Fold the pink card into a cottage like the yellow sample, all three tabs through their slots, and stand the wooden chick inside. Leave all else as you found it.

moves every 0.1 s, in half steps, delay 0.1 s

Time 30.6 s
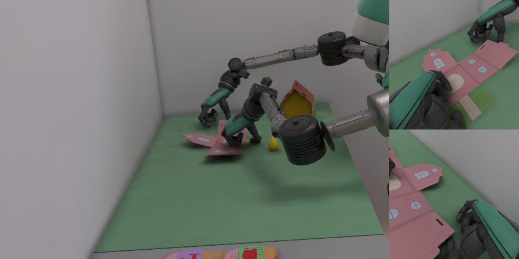C516 R501651775499597478407491466026t516518607i517575607m506543574r491540566l479539560e604597780 L521653722516593534592499461026t517482606i516424607m506457575r490460566l479461560e550619612

R489452496503504496500 L490488493
R475442479510508493500 L479484483500496500500
R461454459515514489500 L469484472500490500500
R445464439519518484500e441456444 L463492464500486500500
R437472432523520483500e427456424 L463500464500486500500
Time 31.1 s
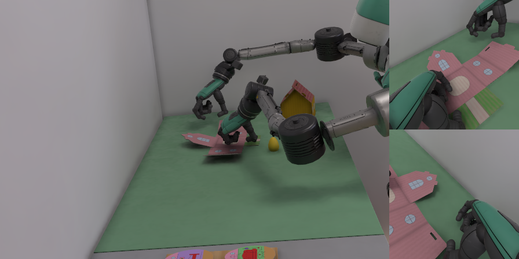C516 R495641770504599484404499472026t516518607i517575607m506543574r491540566l479539560e597590774 L517650719515593534593498464026t516481607i516425608m506457575r490460566l479461560e550618609

R437478426524520485500e424464412 L470508470500486500500
R445486424522518485500 L479512479500490500500
R461498421516516488500 L490518487
R472508421513512490500 L496520495500498500500
R480520434509508491500 L502514499
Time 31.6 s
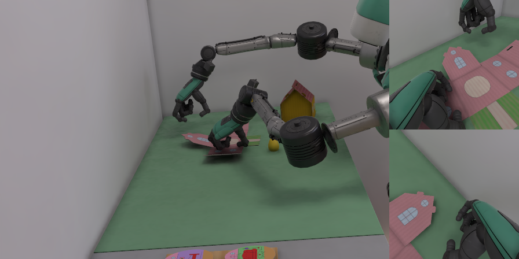C516 R482638752517599498402516488026t516518607i517575607m506543574r491540566l479539560e581585753 L510653713512593536596498472026t516481607i516425607m506457575r490460566l479461560e550619606

R483528450508504494500
R485536474
R486538489
R491526500
Lt499501500
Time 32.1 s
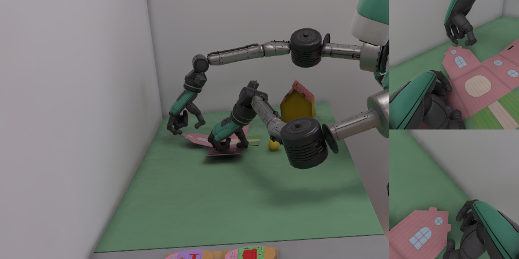C516 R479645743520598502402520492026t516518607i517575607m506543574r491540566l479539560e576589746 L510653713512593536596498472026t517481606i517425607m506457575r490460566l479461560e550619606

Li499499501
L503512501
hold
R506504499 Lt500501501
R520512495
R528516494e522470538 Li499499502
